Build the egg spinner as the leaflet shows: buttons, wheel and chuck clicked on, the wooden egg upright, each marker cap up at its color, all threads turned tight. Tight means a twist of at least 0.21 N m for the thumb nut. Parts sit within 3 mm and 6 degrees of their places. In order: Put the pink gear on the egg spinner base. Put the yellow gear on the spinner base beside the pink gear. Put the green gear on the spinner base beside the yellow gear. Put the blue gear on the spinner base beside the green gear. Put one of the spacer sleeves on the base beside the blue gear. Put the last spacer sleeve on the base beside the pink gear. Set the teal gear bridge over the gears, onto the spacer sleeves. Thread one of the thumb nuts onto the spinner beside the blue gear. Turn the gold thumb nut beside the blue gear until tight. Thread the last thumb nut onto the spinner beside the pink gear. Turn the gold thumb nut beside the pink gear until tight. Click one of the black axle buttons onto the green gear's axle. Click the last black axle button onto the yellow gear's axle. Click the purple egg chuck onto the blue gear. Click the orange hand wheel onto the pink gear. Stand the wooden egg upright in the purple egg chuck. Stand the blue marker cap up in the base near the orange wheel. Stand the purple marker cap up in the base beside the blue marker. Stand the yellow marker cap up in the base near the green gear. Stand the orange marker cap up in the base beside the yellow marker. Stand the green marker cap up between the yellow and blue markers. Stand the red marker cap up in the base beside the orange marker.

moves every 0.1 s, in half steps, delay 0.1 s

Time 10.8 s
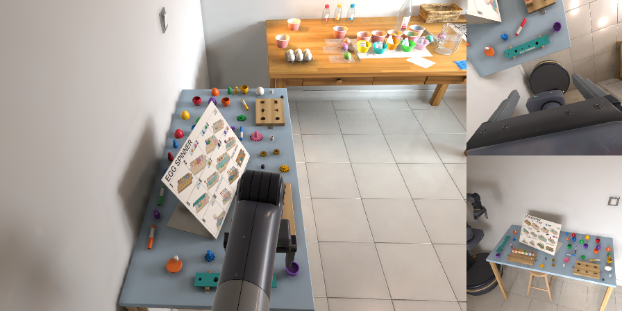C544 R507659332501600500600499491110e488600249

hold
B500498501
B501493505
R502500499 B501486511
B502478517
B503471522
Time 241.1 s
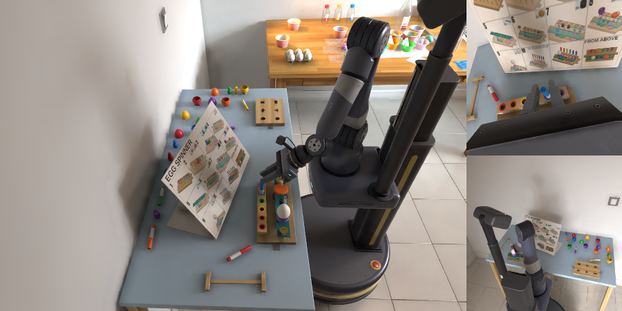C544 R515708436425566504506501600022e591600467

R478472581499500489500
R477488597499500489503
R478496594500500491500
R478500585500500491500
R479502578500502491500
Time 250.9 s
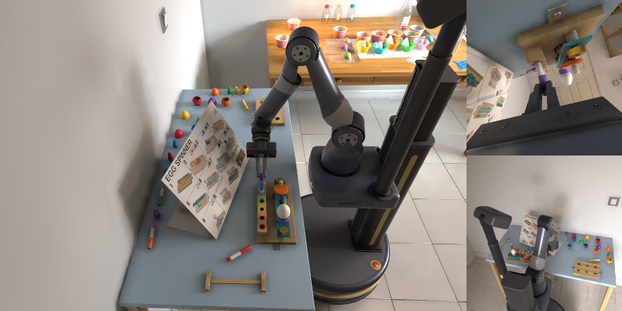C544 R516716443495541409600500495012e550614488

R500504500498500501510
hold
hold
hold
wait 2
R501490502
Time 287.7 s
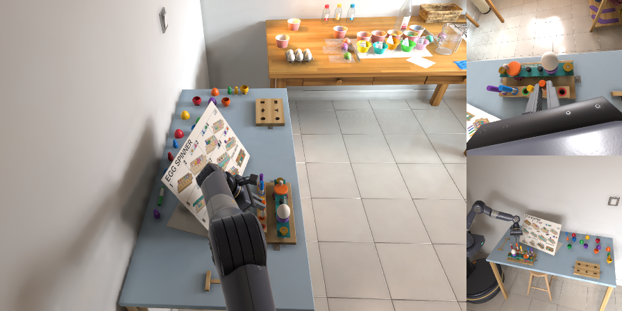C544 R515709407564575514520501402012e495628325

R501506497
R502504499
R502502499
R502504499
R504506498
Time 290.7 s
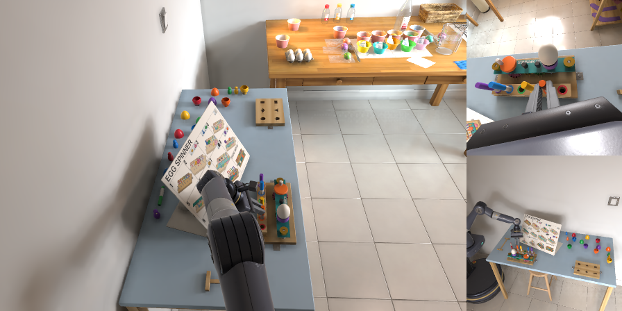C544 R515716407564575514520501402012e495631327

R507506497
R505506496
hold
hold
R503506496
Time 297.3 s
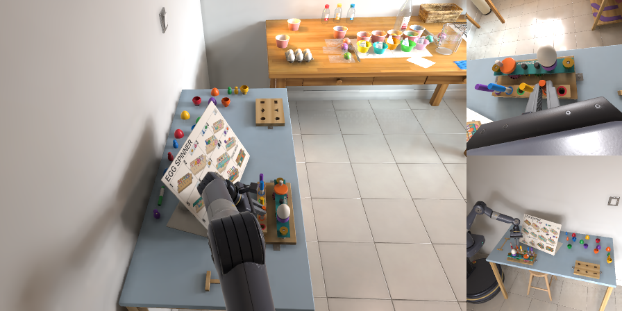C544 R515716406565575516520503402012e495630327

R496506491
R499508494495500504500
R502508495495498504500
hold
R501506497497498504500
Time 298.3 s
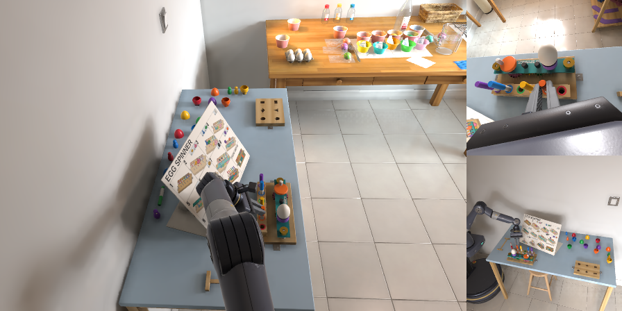C544 R515716407565574516522501402012e494630327

R499506498
hold
hold
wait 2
R500506500
R498506501
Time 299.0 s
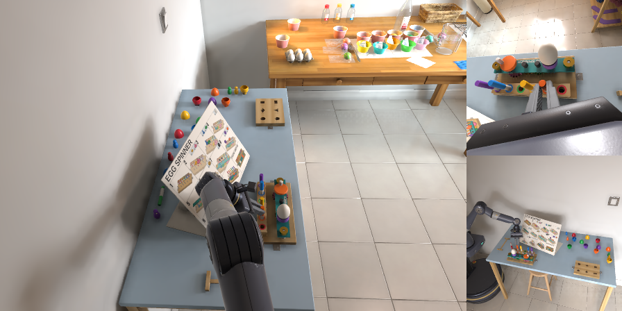C544 R514716407565574515522501402012e494630327

R495506503
R495506503
R497506504
R498506505
R496506506
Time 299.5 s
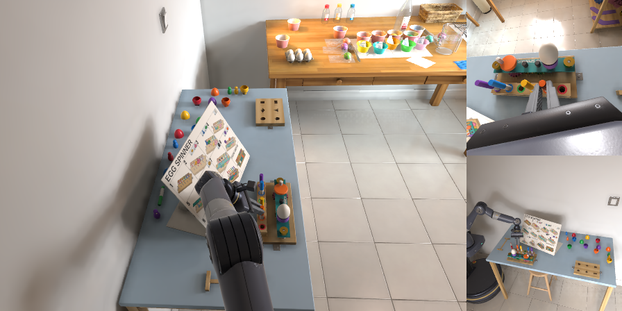C544 R514716407566574514521500402012e494631328

R498506505
R499504507
hold
R502504508
R502506508
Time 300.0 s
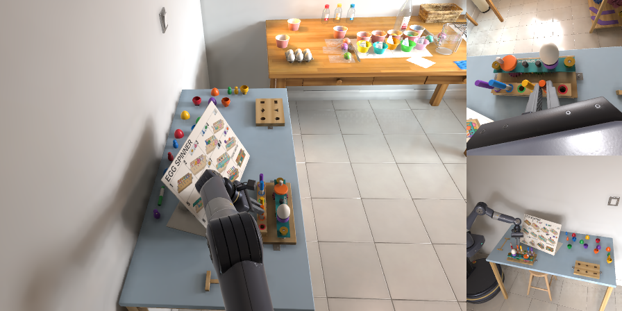C544 R514716408565575513521499402012e494632328

R502506510
R504504509
R504504505505500502500
R503506501505504502500
R504504498
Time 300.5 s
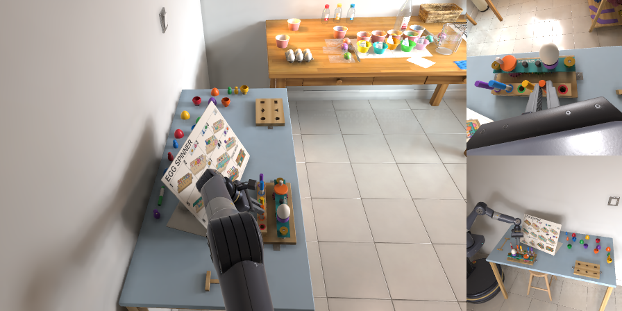C544 R514716408565575513520499402012e494632328

R503504496503504501500
R502506495
hold
R500506496
R500504496499502503500
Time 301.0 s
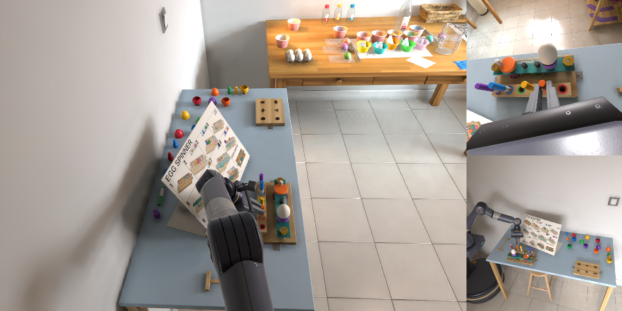C544 R514716407565575513518501402012e494631328

R503506496
R505506497
hold
R505506497
R507504497
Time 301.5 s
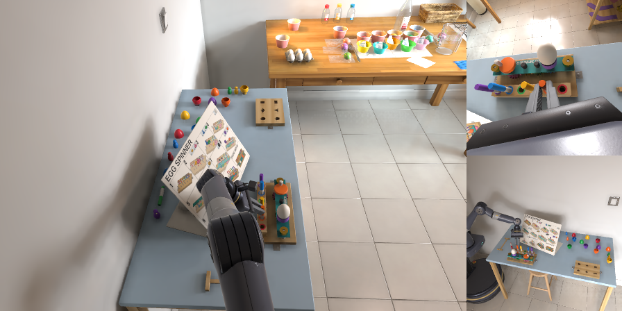C544 R514716407564575512517502401012e494631328

R509506496
hold
R508504494
R510506493
hold
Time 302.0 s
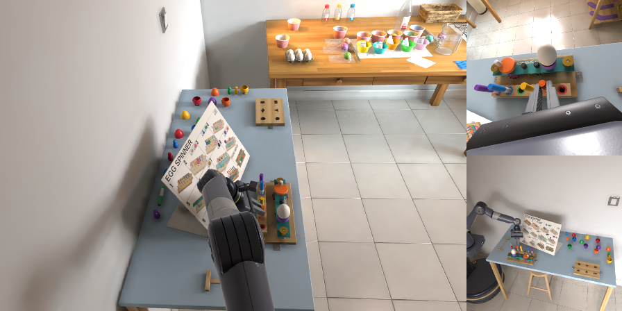C544 R515716407564576513517502402012e495631328

R512506492
R511506490
R511506490
R510506489
R510506489
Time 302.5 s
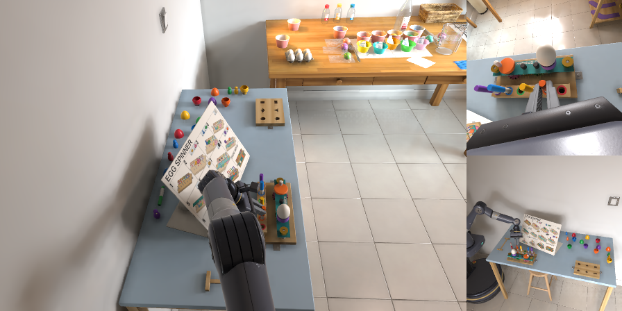C544 R515716406564576514518503402012e495630327

R510506489
R507506490495500498500
R504508494495498498500
R503506496495496498500
R501506497495496498500
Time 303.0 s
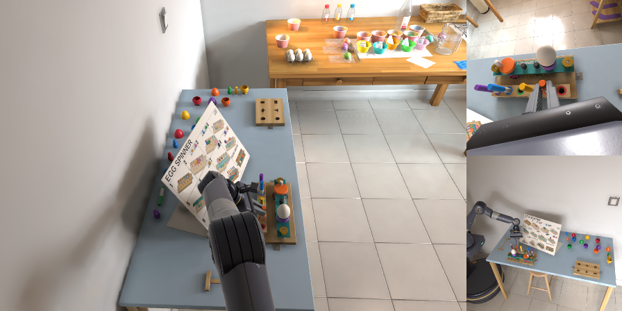C544 R515716406564576515519503402012e495629327

R500508500497496499500
R500506500
R500506500498498501500
hold
hold
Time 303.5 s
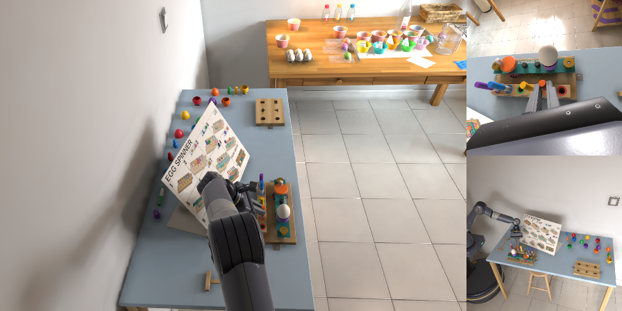C544 R515716407565575515522501402012e495630327

R500506496
R499506494
hold
R497506495
R497506493
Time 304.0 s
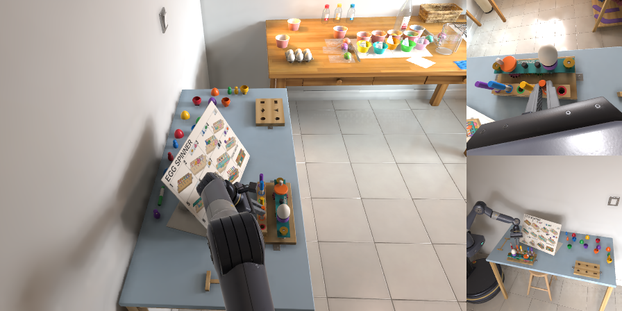C544 R515716407565574516522502403012e495630327

R494506492
R494506492
R493506490
R493506490
R494506492
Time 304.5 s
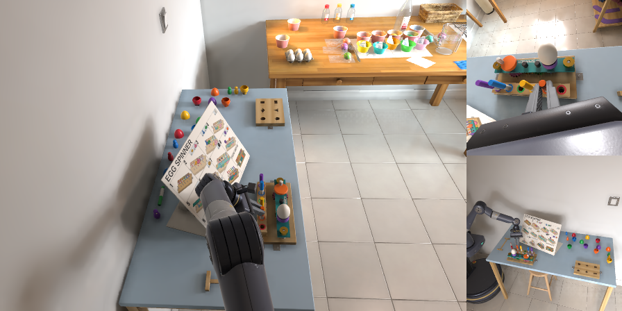C544 R514716406565574517523502403012e494630326

R494506492
R493506490
R492506493
R493506494
R494506496
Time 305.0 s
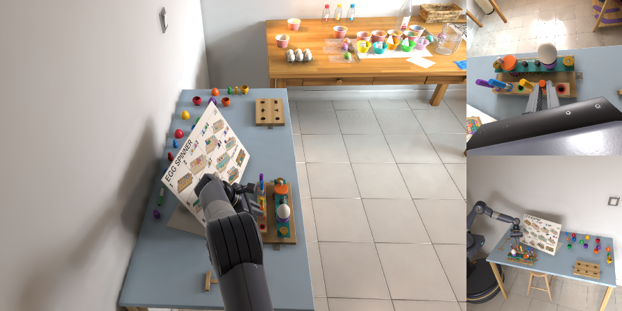C544 R514716406565574517522502403012e494630326

R496508497
R499506498498498505500
hold
R502506499
hold
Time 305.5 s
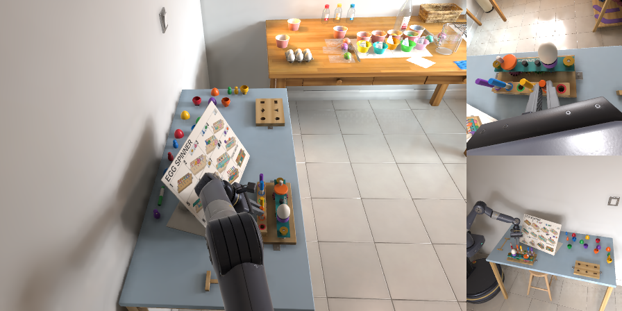C544 R514716406565574516523501403012e494630326

R497506499
R496506500
R496506502499500503500
R497506504
R497506504
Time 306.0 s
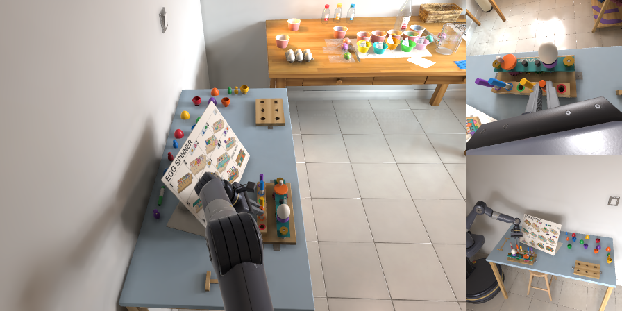C544 R513716407565575515523500403012e494630327

R495506504
R496504506
hold
hold
hold
R500500500500500500500
